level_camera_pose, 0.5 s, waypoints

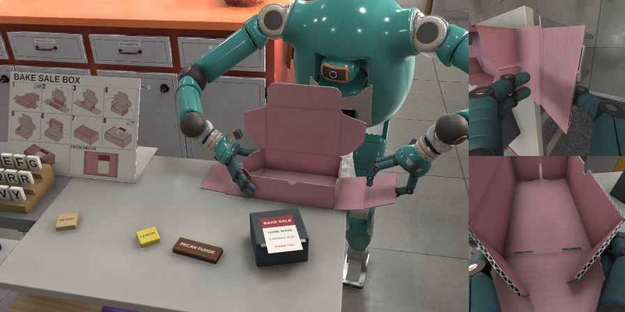R 32 812 1122, 78 54 -32, -35 -5 -93, 126, tips 0 -77 143, 12 81 142, -12 77 144. L 344 787 1015, -54 82 19, 78 57 -26, 46, tips 0 32 146, 12 -31 147, -12 -31 147. Base. Camera 1600, -3 55 83, 100 5 0
R508703531578554468465495407126t500500500i500500500m500500500 L586697504446582519578557474046t500500500i500500500m500500500 B500500500

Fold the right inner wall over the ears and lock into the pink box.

R508704531578554468465495407124t500524507i500489505m500471507 L578682505448579532575561474045t500500499i500501500m500500499
